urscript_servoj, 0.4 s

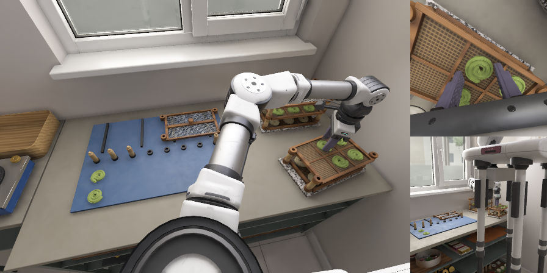R joints 22 97 100 72 80 83 31, 574 -526 873, 0 0 -100, 83 -55 0, 51. Torso joints 615. Base. Head -10 50. Camera 246 -14 1402, 63 -11 -77, -18 -98 0
servoj([0.3834, 1.6990, 1.7457, 1.2618, 1.3895, 1.4420, 0.5338])
rq_move(137)
set_torso([0.615])
set_base([0.000, 0.000, 0.0000])
set_head([-0.1762, 0.8783])

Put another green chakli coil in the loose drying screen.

servoj([0.1772, 1.7559, 1.7144, 1.5457, 1.3768, 1.4315, 0.4606])
rq_move(121)
